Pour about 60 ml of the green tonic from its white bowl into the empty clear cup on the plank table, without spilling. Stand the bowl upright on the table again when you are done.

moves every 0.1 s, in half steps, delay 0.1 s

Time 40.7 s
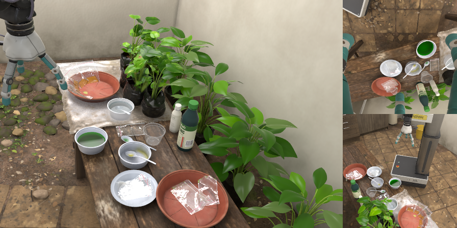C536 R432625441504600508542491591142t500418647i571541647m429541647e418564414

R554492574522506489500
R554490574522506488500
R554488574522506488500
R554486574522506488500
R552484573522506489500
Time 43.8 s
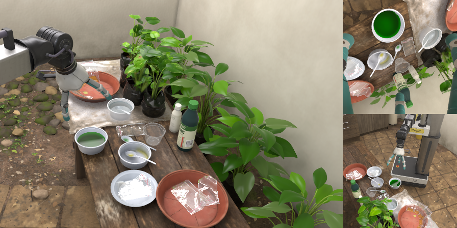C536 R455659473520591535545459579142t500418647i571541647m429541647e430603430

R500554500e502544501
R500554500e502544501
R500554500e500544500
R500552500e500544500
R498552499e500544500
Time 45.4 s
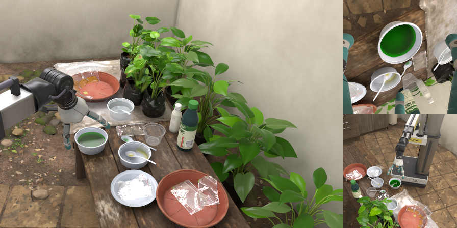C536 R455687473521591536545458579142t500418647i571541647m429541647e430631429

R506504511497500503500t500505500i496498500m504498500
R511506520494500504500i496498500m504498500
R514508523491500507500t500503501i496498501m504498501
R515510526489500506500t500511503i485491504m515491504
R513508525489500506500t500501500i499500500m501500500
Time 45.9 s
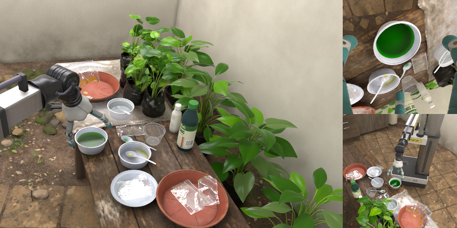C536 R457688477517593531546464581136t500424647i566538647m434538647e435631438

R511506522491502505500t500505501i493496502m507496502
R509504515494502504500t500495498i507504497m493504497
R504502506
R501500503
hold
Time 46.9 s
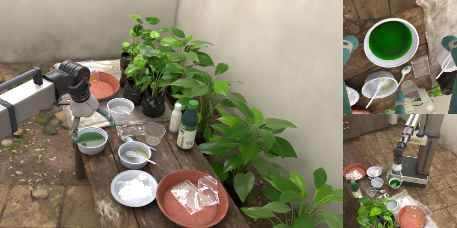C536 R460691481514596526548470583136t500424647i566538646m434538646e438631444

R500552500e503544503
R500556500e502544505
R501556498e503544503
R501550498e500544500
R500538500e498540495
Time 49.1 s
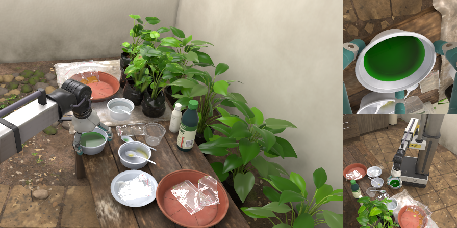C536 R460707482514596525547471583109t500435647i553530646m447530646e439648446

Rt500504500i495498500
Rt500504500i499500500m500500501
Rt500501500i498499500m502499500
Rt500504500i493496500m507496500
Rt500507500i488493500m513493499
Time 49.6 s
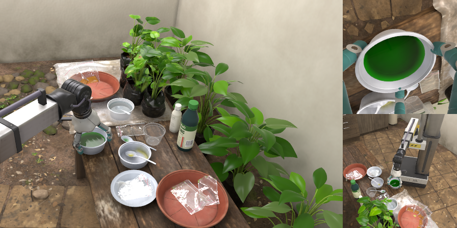C536 R460707482514596525547471583104t500438647i551529646m449529647e439648446

Rt500510501i486492500m514492500
Ri487493500m513493500
hold
hold
R500496500t500508500
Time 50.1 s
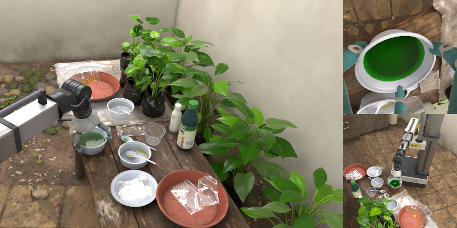C536 R460707482514596525547471583100t500439647i549528646m451528646e439648446

R500484500e499484497
R500466500e499468497
R500450500e498458495
R500442500e495454491
R498440499e495456491
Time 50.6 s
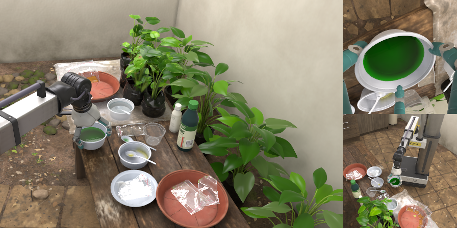C536 R460700483515596526547471583100t500439647i549528646m451528646e439642446

R498442499e496456494
R500444500e499456497
R500450500e502456501
R501464498e503464503
Re503484503
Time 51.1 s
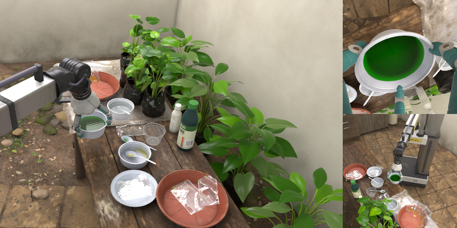C536 R460687482515596526547470583100t500439647i549528646m451528646e439630445

R500498500
Rt500512499i485492499m515492499
hold
hold
hold
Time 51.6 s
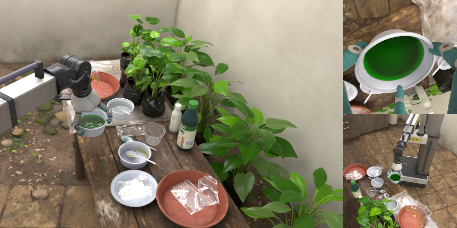C536 R460687482514596525547471583100t500440646i549528646m451528646e439628446

hold
hold
hold
hold
R509500499
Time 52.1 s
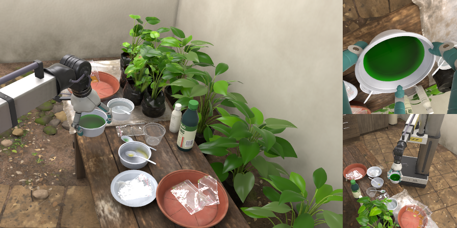C536 R460686482514596525547471583099t500440646i549528646m451528646e439628446

R520500499
R536500497500502500500
R551500497500504500500
R568500498500504500500
R578500500500504500500
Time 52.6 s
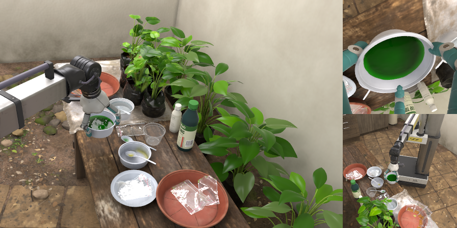C536 R469687482515596525549471582099t500440646i549528646m451528646e445628446

R585500498498506499500
R588502497495506502500
R585506498491504505500
R581506499489504506500
R570506499485504509500
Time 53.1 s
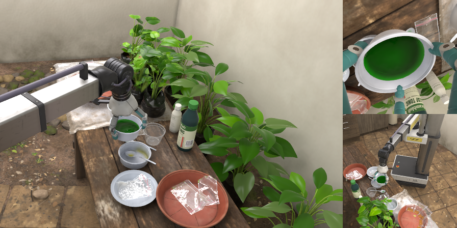C536 R492687482513597520553477582099t500440646i549528646m451528646e467628450

R559506498485504511500
R543506500485504509500
R526504500486502507500
R511502500491500507500
R504500500494500504500
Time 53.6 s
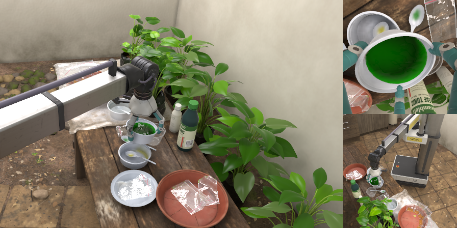C536 R505689482504600506557493582099t500440646i549528646m451528646e486628459

R500498500
hold
hold
hold
hold
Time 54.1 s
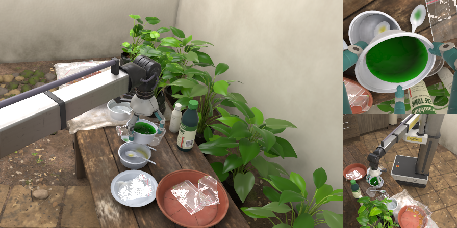C536 R505689482504600505557494582099t500440646i549528646m451528646e486628460

hold
hold
hold
hold
hold
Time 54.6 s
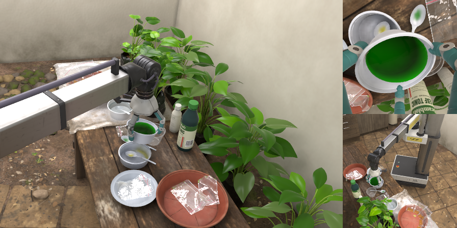C536 R505689482504600505557494582099t500440646i549528646m451528646e486628460

hold
hold
hold
hold
R501500503499500502500
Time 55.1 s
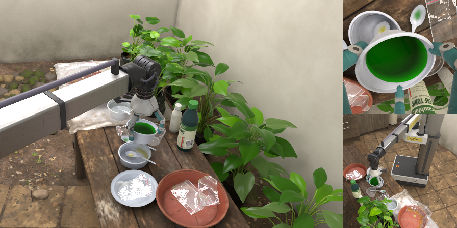C536 R505689482504600505557494582099t500440646i549528646m451528646e486628460

R504500506498500504500
R509500510497500503500
R512500513497500503500
R512500518497500503500
R512500518497500503500
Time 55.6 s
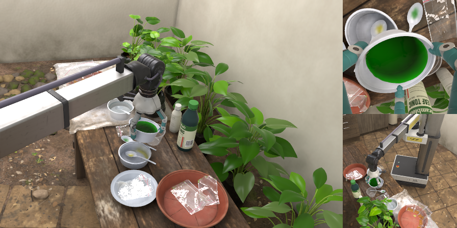C536 R506689484501600502557497582099t500440646i549528646m451528646e489628463

R512500518495500502500
R512500518494500504500
R507500514494500504500
R505500509497500503500
R503498503497500503500
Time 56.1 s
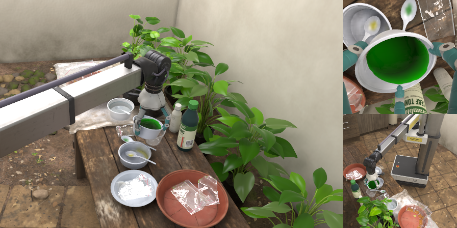C536 R509689489498600498557503582099t500440646i549528646m451528646e494628471

R502500501494500504500
R500498500494500504500
R500498500495500502500
R500498500497500503500
R502500501496500505500
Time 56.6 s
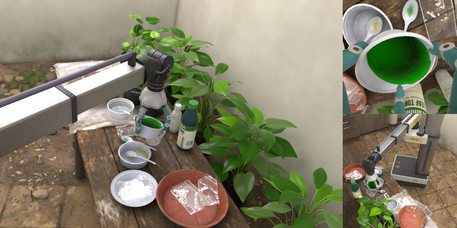C536 R509689489495600493557508582099t500440646i549528646m451528646e496627474

R502498501494500504500
R499498502494500504500
R499498502494500504500
hold
R500498500497500503500
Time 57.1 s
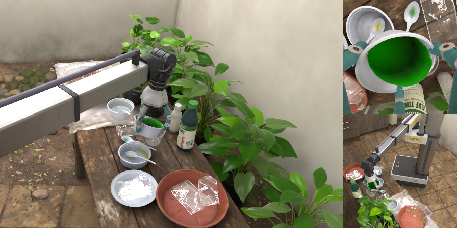C536 R510689489492599488556515581099t500440646i549528646m451528646e499628477

R500496500494500504500
R502496501494500504500
R502496501495500502500
R500496500495500502500
R500498500496500505500
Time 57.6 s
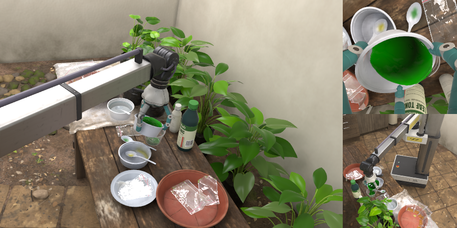C536 R510688489488598483556521580099t500440646i549528646m451528646e501627481

R502498501496500505500
R502498501497500503500
R499496502497500501500
hold
hold
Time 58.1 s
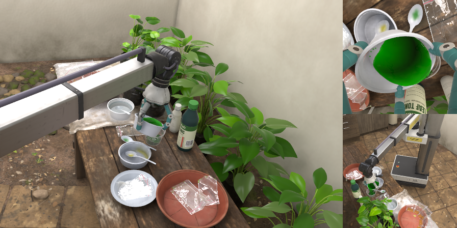C536 R510687489486597480555524580099t500440646i549528646m451528646e502627483

hold
hold
hold
R502500501
hold
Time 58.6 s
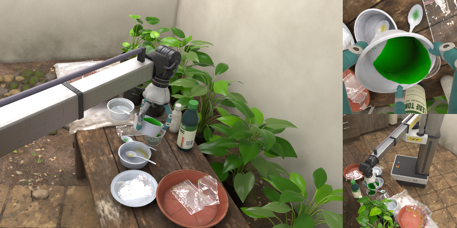C536 R510687489486597480555524580099t500440646i549528646m451528646e502627483

R501500503
R501500503
hold
hold
R501502498503500499500
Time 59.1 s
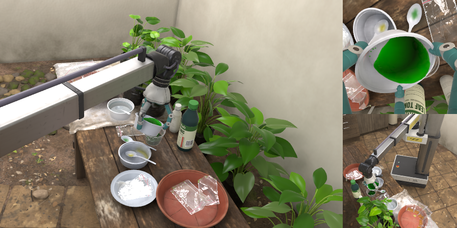C536 R510687490486597480555524580099t500440646i549528646m451528646e503627483

R499504497506500496500
R497506497513500490500
R497506497518500488500
R496504494519500486500
R498502495519500484500
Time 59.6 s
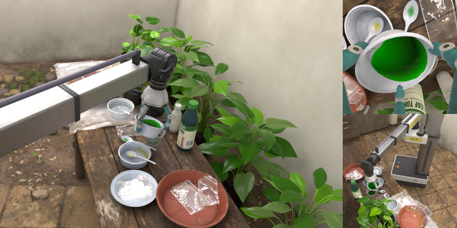C536 R510689489494600492557510582099t500440646i549528646m451528646e497628475

R497500497521500485500
R497498497520500489500
R498498499515500491500
R498498499509500493500
hold
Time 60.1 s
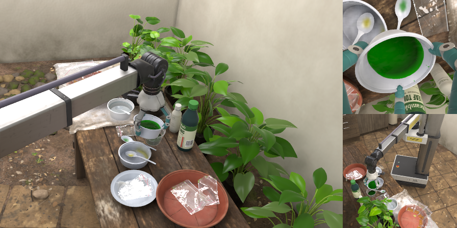C536 R510689489504600507557492582099t500440646i549528646m451528646e491627467

hold
hold
hold
hold
hold
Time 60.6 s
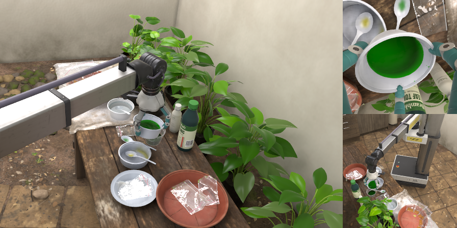C536 R510689489505600508557491582099t500440646i549528646m451528646e490627466

hold
hold
hold
hold
R501500498503500497500
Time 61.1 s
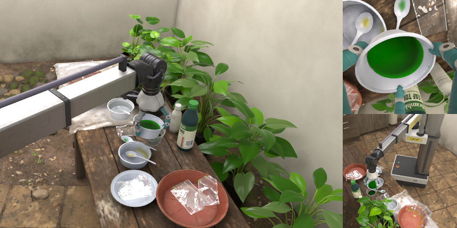C536 R510689489505600508557491582099t500440646i549528646m451528646e491627466

R498498499507500494500
R491496496509500493500
R482494497513498490500
R468492493513498488500
R454490492513498490500
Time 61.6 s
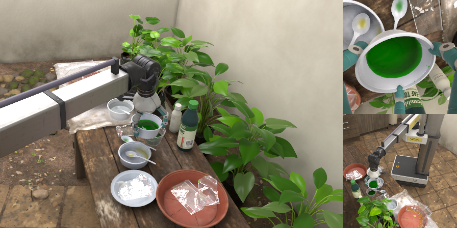C536 R507688489511598516555480581099t500440646i549528646m451528646e486628461

R441492491512498492500
R431494489509496495500
R420498489
R414498488502496501500
R412498488500494500500
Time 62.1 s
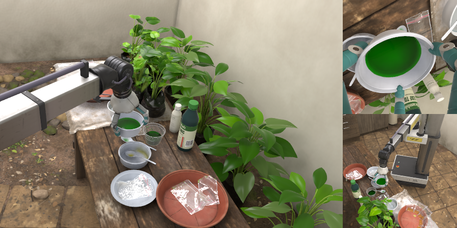C536 R487687486516596524551471581099t500440646i549528646m451528646e462628451

R415500486500494500500
R420500489499496502500
R427500489499496502500
R437500491
R449500492500498500500
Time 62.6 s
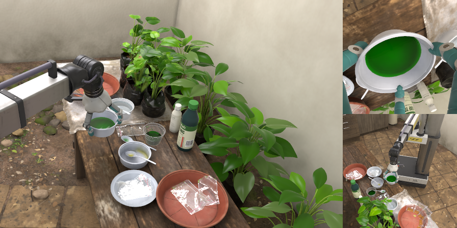C536 R467687483515596524548472583099t500440646i549528646m451528646e447628448

R463500496500498500500
R477500497
R490500498
hold
hold
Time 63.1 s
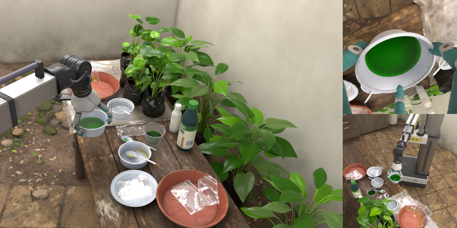C536 R460687482514596524547472583099t500440646i549528646m451528646e439628446

hold
R500504500
R500516500e501518498
R500532500e500532500
R500546500e502542501
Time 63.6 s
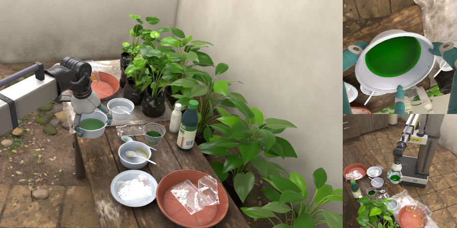C536 R460690482514596524547472583099t500440646i549528646m451528646e439631446

R500556500e503544503
R500556500e503544503
R500554500e502544501
R501554498e500544500
R500548500e499544497
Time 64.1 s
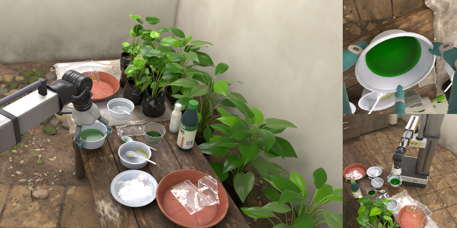C536 R460702482514596523548473584099t500440646i549528646m451528646e439641447

R500534500e496538494
hold
hold
hold
hold
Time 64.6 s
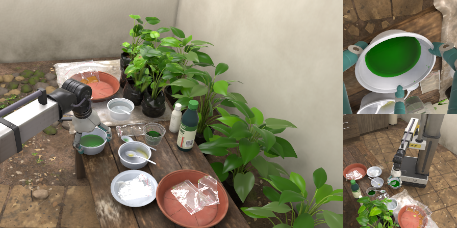C536 R460707482514596524547472583099t500440646i549528646m451528646e439648446

hold
R499500497t500507501i490494500m510495500
Rt500502500i498499500m502499500
R499500497t500499500i500501500m499500500
Ri500501500
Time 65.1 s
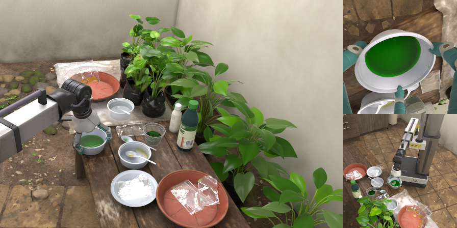C536 R460707482514596524547472583102t500438646i550528646m450528646e439648446

Ri500501500m500501500
Rt500499500i501500500m500501500
R498500499t500497500i503502500m497502500
Rt500494500i507504500m493504500
R497500497t500492500i509506500m489506500
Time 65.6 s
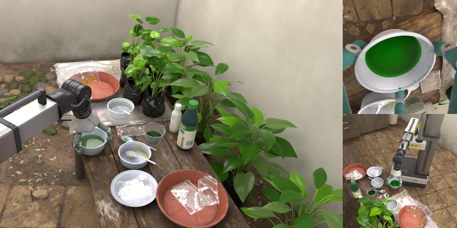C536 R460707482514596524547472583110t500435646i553531646m446531646e439648446

R498500495t500491500i510506500m490506500
Rt500491500i509506500m491505500
R499500497t500493500i507504500m494504500
hold
Rt500499500
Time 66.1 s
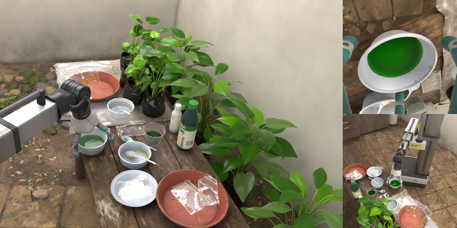C536 R460707481514596524547472583138t500422646i566538646m433538646e438648445

hold
hold
hold
R500494500e500494500
R500480500e500480500
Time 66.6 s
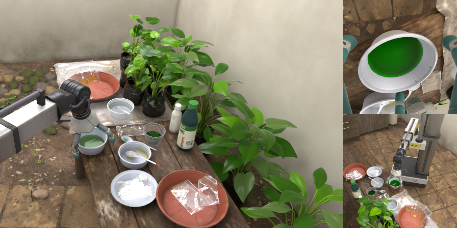C536 R460707481514596524547472583139t500422646i567539647m433539646e438648445

R500464500e500466500
R500452500e499458497
R500444500e496456494
R500440500e497456492
R500444500e500456496
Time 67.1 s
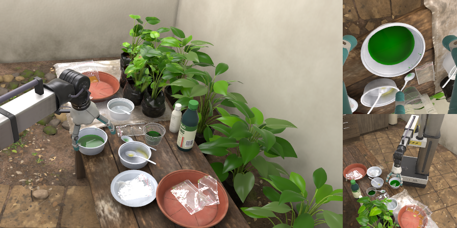C536 R460695481515596525547470583139t500422646i567539647m433539646e438637444

R500444500e501456498
R500444500e501456498
R500446500e501456498
R500446500e500456500
R500444500e499456497
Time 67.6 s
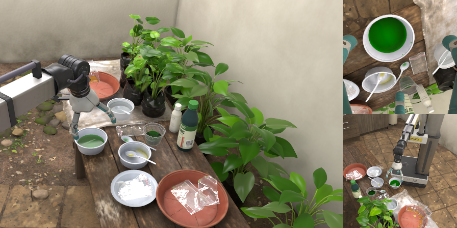C536 R460684481515596525547471583139t500422646i567539647m433539646e438627444

R500448500e500456500
R500458500e503458503
R500476500e503474503
hold
hold
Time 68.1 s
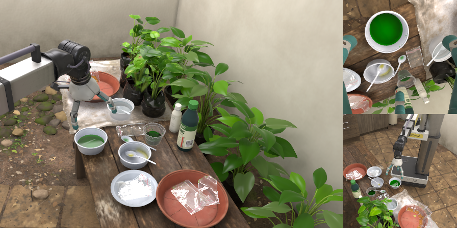C536 R460675481514596524547472583139t500422646i567539647m433539646e438616445

hold
hold
hold
hold
hold
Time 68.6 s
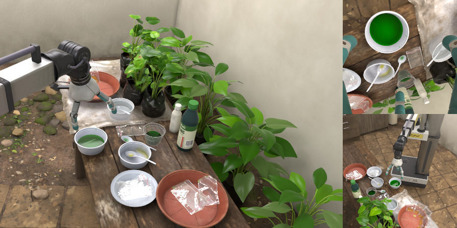C536 R460675481514596524547472583139t500422646i567539647m433539646e438616445

hold
hold
hold
hold
hold
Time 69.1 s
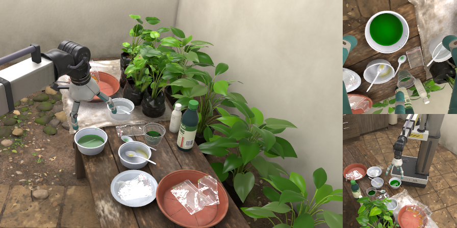C536 R460675481514596524547472583139t500422646i567539647m433539646e438616445

hold
hold
hold
hold
hold
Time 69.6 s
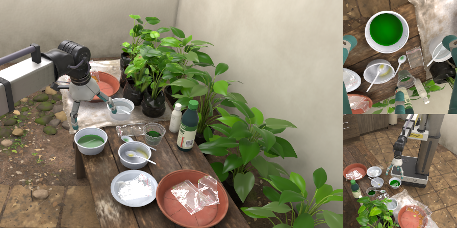C536 R460675481514596524547472583139t500422646i567539647m433539646e438616445

done
